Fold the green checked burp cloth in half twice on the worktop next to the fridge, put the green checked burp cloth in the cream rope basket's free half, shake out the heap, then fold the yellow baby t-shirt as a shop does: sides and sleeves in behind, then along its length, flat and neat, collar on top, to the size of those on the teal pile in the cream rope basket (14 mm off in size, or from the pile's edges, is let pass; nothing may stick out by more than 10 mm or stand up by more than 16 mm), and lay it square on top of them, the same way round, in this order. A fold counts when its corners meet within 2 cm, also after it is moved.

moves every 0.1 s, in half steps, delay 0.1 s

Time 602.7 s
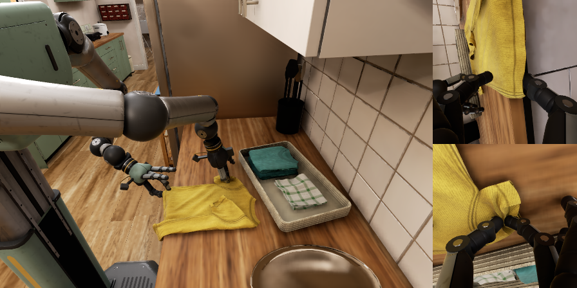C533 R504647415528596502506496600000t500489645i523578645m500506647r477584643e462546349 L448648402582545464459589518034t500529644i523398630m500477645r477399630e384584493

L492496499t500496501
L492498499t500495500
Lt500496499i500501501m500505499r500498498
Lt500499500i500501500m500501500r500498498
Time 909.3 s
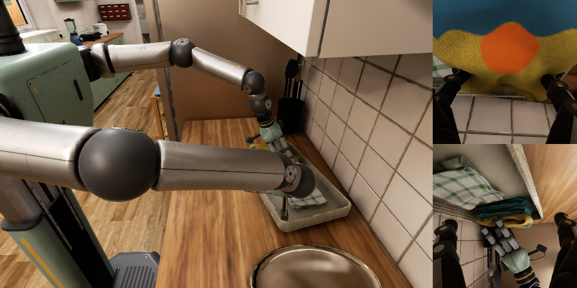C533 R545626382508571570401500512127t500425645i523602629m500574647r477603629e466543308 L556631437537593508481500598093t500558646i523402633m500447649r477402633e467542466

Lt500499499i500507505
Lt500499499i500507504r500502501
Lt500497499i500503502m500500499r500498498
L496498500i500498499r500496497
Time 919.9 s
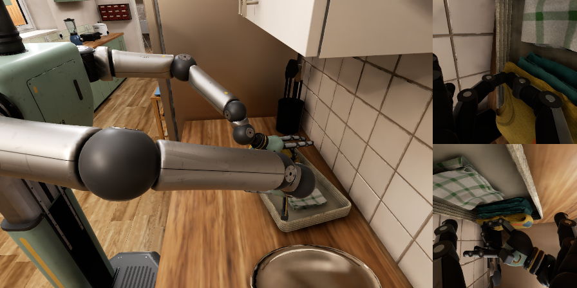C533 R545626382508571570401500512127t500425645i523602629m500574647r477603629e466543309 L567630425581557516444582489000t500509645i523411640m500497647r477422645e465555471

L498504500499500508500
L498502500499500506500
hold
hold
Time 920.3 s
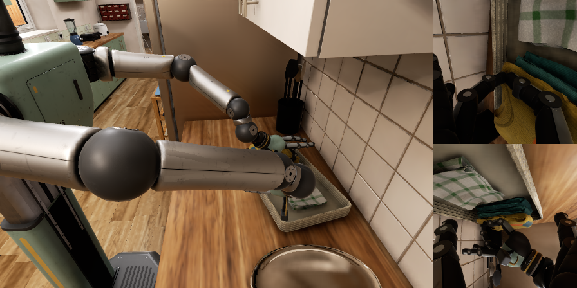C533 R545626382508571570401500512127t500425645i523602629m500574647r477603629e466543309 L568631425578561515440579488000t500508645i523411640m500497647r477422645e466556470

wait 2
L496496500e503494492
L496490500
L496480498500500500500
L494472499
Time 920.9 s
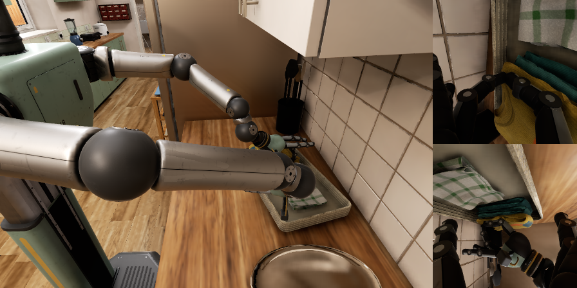C533 R545626382508571570401500512127t500425645i523602629m500574647r477603629e466543308 L567630425577561515440579488000t500509645i523411640m500497647r477422645e466554469

L488466497500500500500
L480464498
L471468495
L465476494
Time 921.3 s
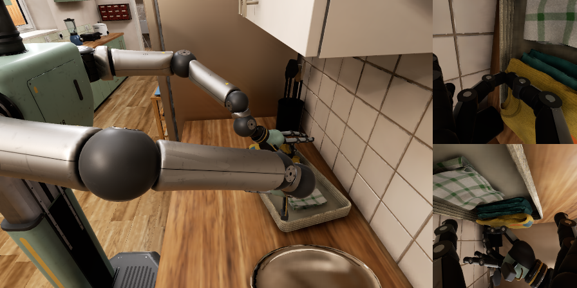C533 R545626382508571570401500512127t500425645i523602629m500574647r477603629e466543308 L565624424577562515439579488000t500509645i523411640m500497647r477422645e466552472

L457486493m500518489e499492510
L455494493t500495497i500503502m500509495r500506502
L459500490t500499499i500501500m500503498r500502501
L465502494t500499499i500497498m500503498r500495498
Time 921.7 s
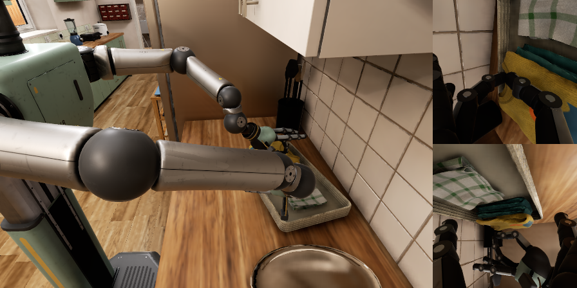C533 R545626382508571570401500512127t500425645i523602629m500574647r477603629e466543308 L557621423577562515440579488000t500509645i523412640m500496647r477423645e465550475

L475510497t500499499i500494496m500503498r500489495
L486518498i500492494r500489494
L492518499i500494495r500492495
L494512499i500496497r500494497
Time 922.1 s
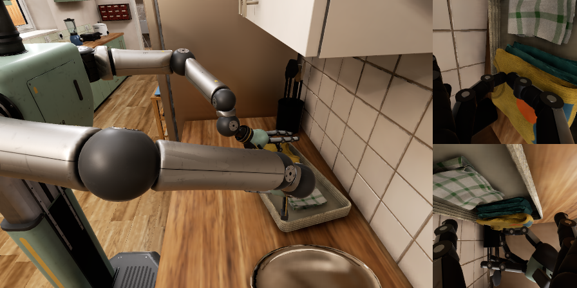C533 R545626382508571570401500512127t500425645i523602629m500574647r477603629e466543308 L552623422577562515440579488000t500510644i523409639m500496646r477416642e464552476

Lt500498499i500495496m500505498r500496498
Lt500493497m500512495
L498498500t500489495i500497498m500519491r500501501
Lt500488495i500500499m500519490r500504502
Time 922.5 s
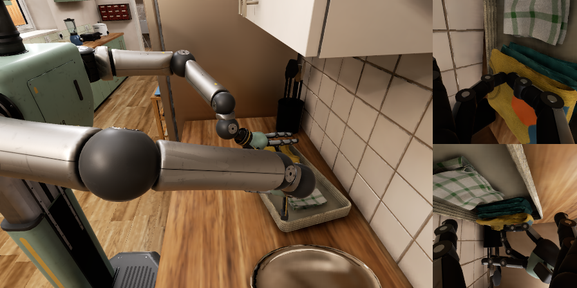C533 R545626382508571570401500512127t500425645i523602629m500574647r477603629e466543308 L551625422577562515440579488000t500510644i523408638m500496646r477410639e464553476

Lt500488495i500501501m500519490r500505503
Li500502502
Lt500487495i500506504m500519490r500505503
Li500503502
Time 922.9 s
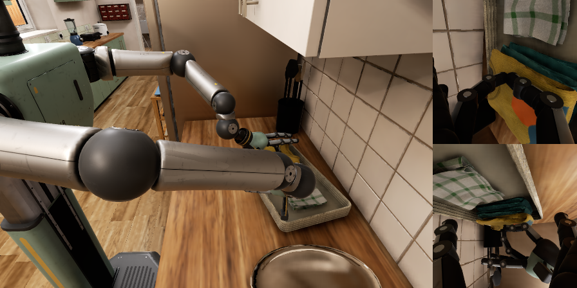C533 R545626382508571570401500512127t500425645i523602629m500574647r477603629e466543308 L551625422577562515440579488000t500510644i523408638m500498646r477414641e464553476

L496500500i500503502
L496504500i500502501m500520489r500502501
L498506502
L498504502
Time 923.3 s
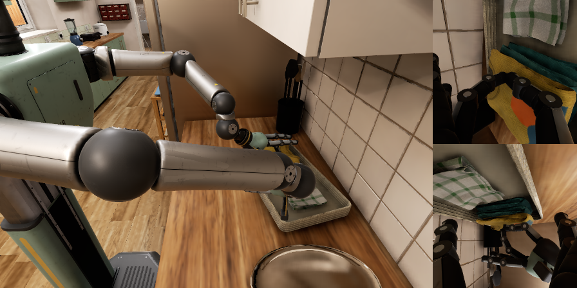C533 R545626382508571570401500512127t500425645i523602629m500574647r477603629e466543308 L551626422577562515440579488000t500509645i523413641m500497647r477418644e464553476

L498504500i500502501r500501500
L496504500i500503501
L496504500r500501500
L498504502i500503501r500503501
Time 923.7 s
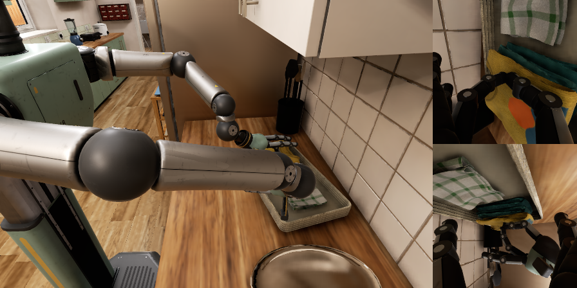C533 R545626382508571570401500512127t500425645i523602629m500574647r477603629e466543308 L551627422577562515439579488000t500509645i523416642m500497647r477420644e464554476

L498504502i500504502
L498504500i500505502
L498504500
L498504500e503496492
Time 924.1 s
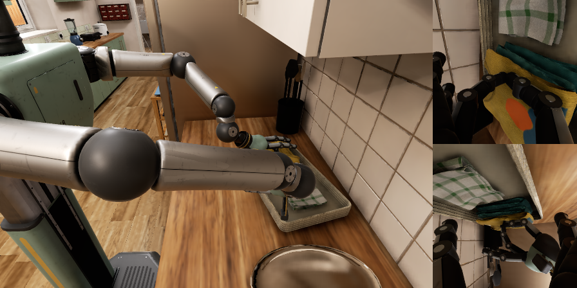C533 R545626382508571570401500512127t500425645i523602629m500574647r477603629e466543308 L551628422577562515440579488000t500509645i523420644m500497647r477422645e464555476

L498504502
L498504502
L496506502
L498504502
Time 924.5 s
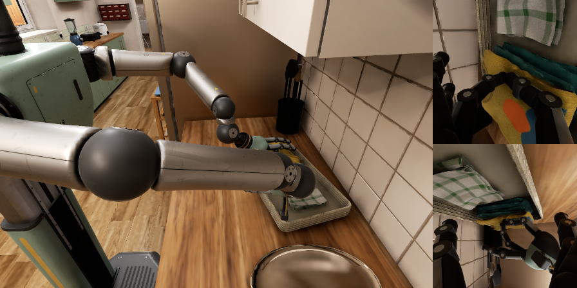C533 R545626382508571570401500512127t500425645i523602629m500574647r477603629e466543309 L552630422577562515440579488000t500509645i523423645m500497647r477422645e464554476

L498502500
hold
hold
L498494502
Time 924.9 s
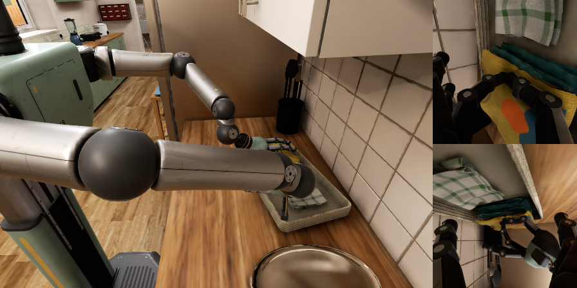C533 R545626382509571570401500512127t500425645i523602629m500574647r477603629e466543309 L552630422577562515439579488000t500509645i523423645m500497647r477422645e464555475

L498486502
L498478502
L498470504
L502462514
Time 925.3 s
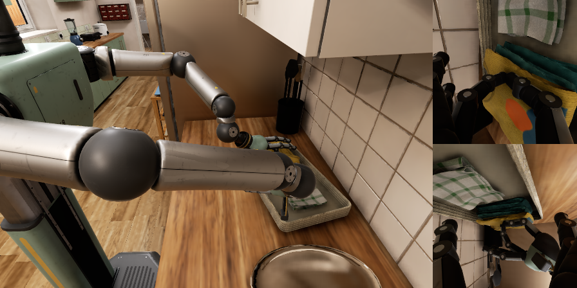C533 R545627382508571570401500512127t500425645i523602629m500574647r477603629e466543309 L552628422577562515439579488000t500509645i523423645m500497647r477422645e464554476

L507458523
L512466535e496476521
L517476546
L520488552m500518489
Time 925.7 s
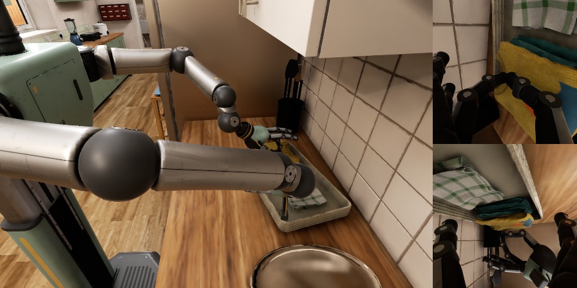C533 R545626382508571570401500512127t500425645i523602629m500574647r477603629e466543308 L553621427577562515440579488000t500509645i523423645m500497647r477422645e463550480

L520494556t500495497i500506502m500509495r500506503
L518496558t500499499i500501501m500503498r500501501
L518496558i500494498m500503498r500495497e486492524
L518496556t500499499i500489495m500503498r500489495e490490521
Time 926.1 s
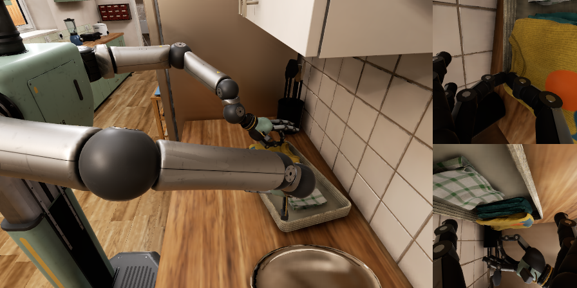C533 R545626382508571570401500512127t500425645i523602629m500574647r477603629e466543308 L558619439577562515439579488000t500509645i523426646m500496647r477425647e460548488

L518496552i500489494r500489494
L517498544i500492495r500491495
L514502533i500494497
L508514521i500496498r500496498
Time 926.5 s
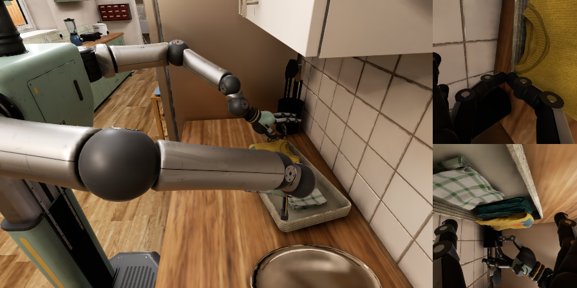C533 R545626382508571570401500512127t500425645i523602629m500574647r477603629e466543308 L563619451577562515440579488000t500510644i523414641m500496646r477414641e457546493

L504522516
L501520508
L500514504
hold
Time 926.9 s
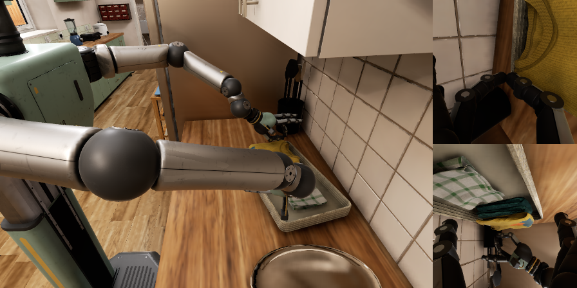C533 R545626382508571570401500512127t500425645i523602629m500574647r477603629e466543308 L565623454577562515440579488000t500510644i523410639m500496646r477409639e457549493

Lr500500499
hold
hold
L498500500r500499500
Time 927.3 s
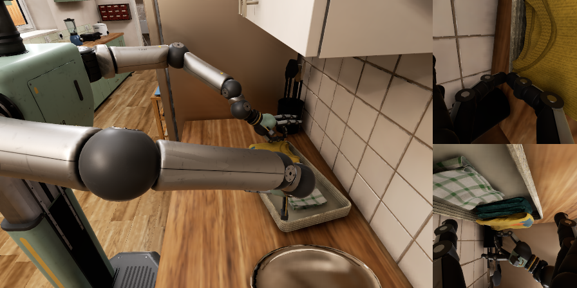C533 R545626382508571570401500512127t500425645i523602629m500574647r477603629e466543308 L565624455577562515440579488000t500510644i523410639m500496646r477410639e457549493

L498502500
L498504498
L498504498
L498504498i500499499
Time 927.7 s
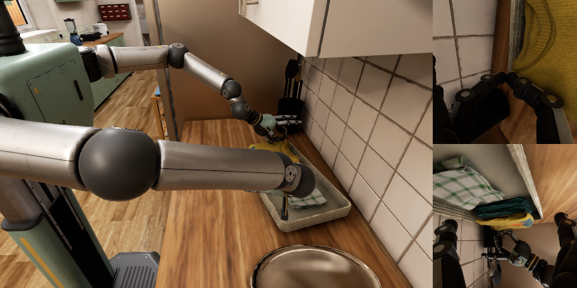C533 R545626382508571570401500512127t500425645i523602629m500574647r477603629e466543308 L565625455577562515440579488000t500510644i523410639m500496646r477409638e457550493

L496504498
L496504498t500494497m500511495r500500499
L498504500t500489495i500503502m500518491r500501501e505502489
L498504500t500488495i500507504m500520490r500504503e507496489
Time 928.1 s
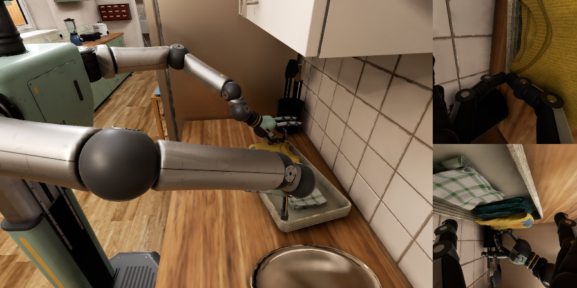C533 R545626382508571570401500512127t500425645i523602629m500574647r477603629e466543308 L565626454577562515440579488000t500510644i523409638m500496646r477409639e457550493

L498504498t500488495r500507504e505504491
L498504498i500507504r500504502e503510494
L498502500i500507503r500502501e503508492
L496504500i500506503r500504502e503506492
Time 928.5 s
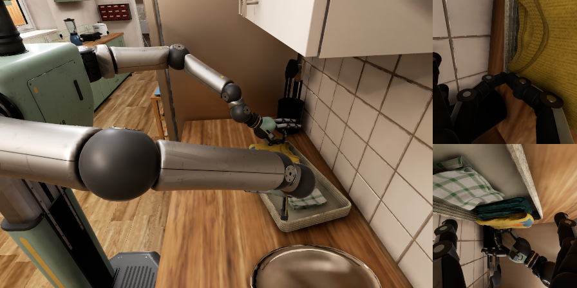C533 R545627382508571570401500512127t500425645i523602629m500574647r477603629e466543308 L565627454577562515440579488000t500509644i523416642m500497646r477415642e457550492

L496504498t500488495m500520490e505502491
L498504498i500502501e505506489
L498504498r500503501
L498504498m500520489r500503501
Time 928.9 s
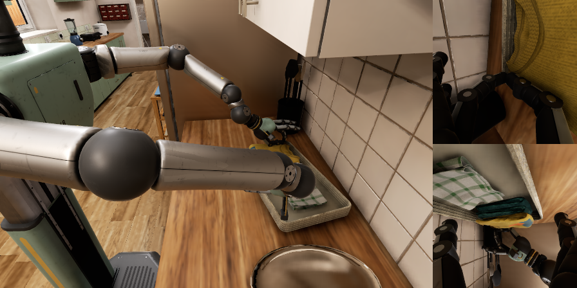C533 R545627382508571570401500512127t500425645i523602629m500574647r477603629e466543308 L565629454577562515440579488000t500509644i523421645m500497647r477418644e458551492

L496506498r500503501
Lr500502501
L498500500
hold
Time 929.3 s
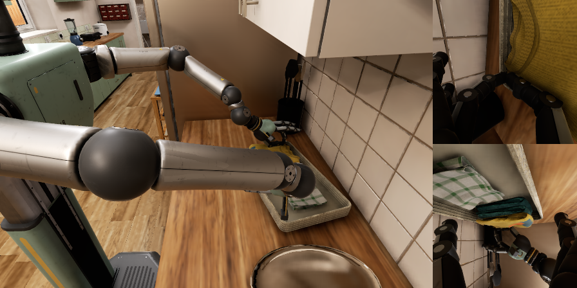C533 R545626382508571570401500512127t500425645i523602629m500574647r477603629e466543308 L565630454577562515440579488000t500509644i523422645m500497647r477422645e458552492

hold
L498494500
L498488498
L496478498
L494472499
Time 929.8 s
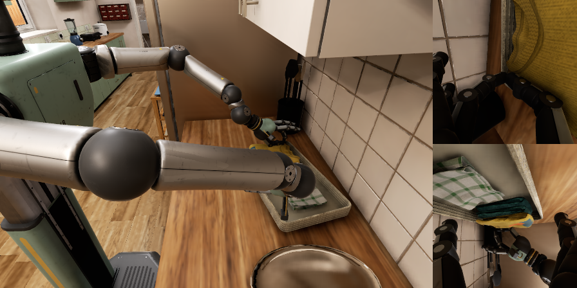C533 R545626382508571570401500512127t500425645i523602629m500574647r477603629e466543308 L565629454577562515439579488000t500509644i523422645m500497647r477422645e457551492

L488464497
L477462496
L467468495e493482513
L459482496
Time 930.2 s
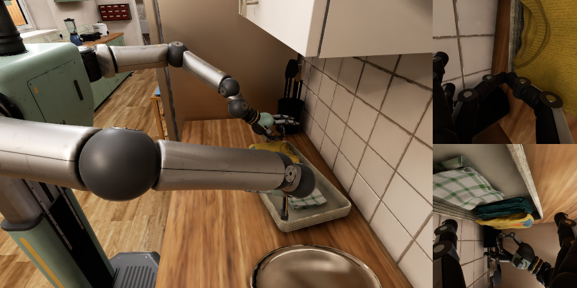C533 R545626382508571570401500512127t500425645i523602629m500574647r477603629e466543308 L562622454577561515440579488000t500509644i523422645m500497647r477422645e456548495

L453490495t500490496i500504502m500514492r500503501
L451496493t500497499i500506502m500504498r500505502
L453500493t500498499i500498499m500502498r500498499
L459500494t500499499i500491496r500492496
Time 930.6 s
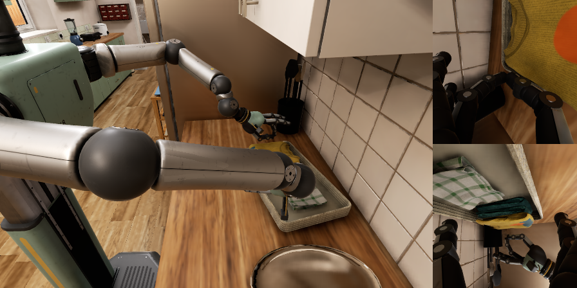C533 R545626382508571570401500512127t500425645i523602629m500574647r477603629e466543308 L552620453577561515440579488000t500510645i523426646m500496647r477425646e453547499

L472508497i500487494r500488494e498500502
L484516498i500490495r500490495
L492516497i500493496r500493496
L494512499t500498499r500495497
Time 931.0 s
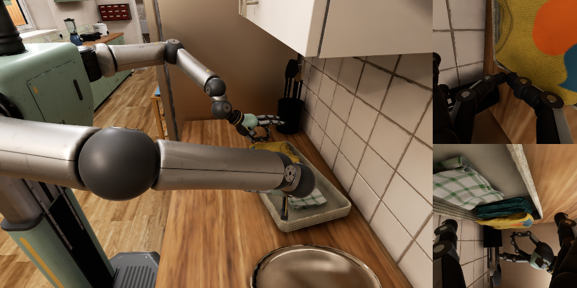C533 R545626382508571570401500512127t500425645i523602629m500574647r477603629e466543309 L547623452577561515440579488000t500510644i523414641m500496646r477414641e452547501

L496506498i500497498
hold
hold
hold
L494494501
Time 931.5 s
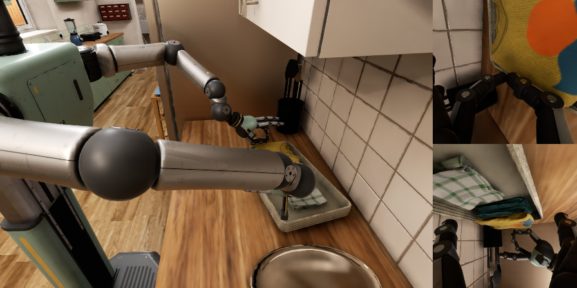C533 R545626382508571570401500512127t500425645i523602629m500574647r477603629e466543309 L547624452577561515440579488000t500510644i523410639m500496646r477410639e452548501

L488488503
L483482506
L477476507t500499500i500499500m500502499
L471470509500498500500t500514505i500496498m500486505r500496498
